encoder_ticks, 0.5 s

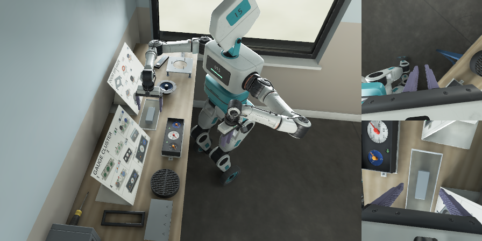R joints 87 33 -84 89 -93 94 4, 511 -161 78, 1 0 -100, 77 -64 1, 123. L joints 115 78 -99 127 103 -99 -35, 335 330 152, 0 0 -100, 100 10 0, 23. Torso joints 350. Base. Camera 1000 841 1225, -39 -53 -75, -83 56 3
3040,2429,1093,3056,992,3116,2099,123,3360,2938,919,3489,3224,917,1648,23,350,0,0,2048

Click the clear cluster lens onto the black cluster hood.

3005,2422,1075,3046,963,3083,2101,123,3360,2939,920,3489,3224,917,1647,23,350,0,0,2048
